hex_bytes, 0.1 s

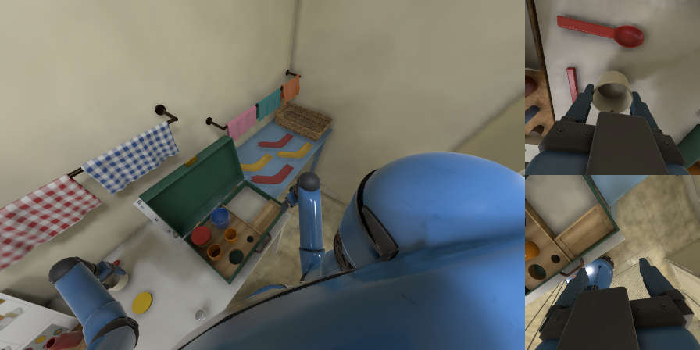R 147 709 386, -8 99 15, 87 0 49, 94. L -618 857 105, 0 100 0, 61 0 79, 67. Base. Head -29 51. Camera 925, 1 79 62, 100 -1 0

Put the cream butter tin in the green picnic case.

80080080080080080000476386C78180080080057B800800800800800
